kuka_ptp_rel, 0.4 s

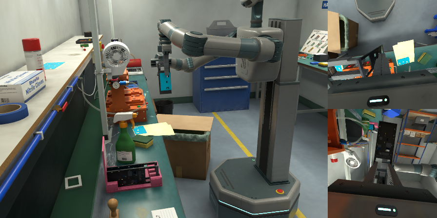R joints 48 44 -46 105 139 -45 113, 586 -48 296, 2 100 4, -100 1 1, 35. L joints 98 18 -81 97 99 -100 -100, 577 18 267, 0 0 -100, 1 100 0, 0. Torso joints 628. Base. Camera 780 1656 632, -10 -94 -33, -99 12 -3

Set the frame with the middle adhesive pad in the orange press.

R: PTP_REL {A1 0.92, A2 -1.08, A3 -1.06, A4 0.37, A5 -1.21, A6 1.44, A7 1.20}
R: GRIP(42.4)
L: GRIP(0.8)
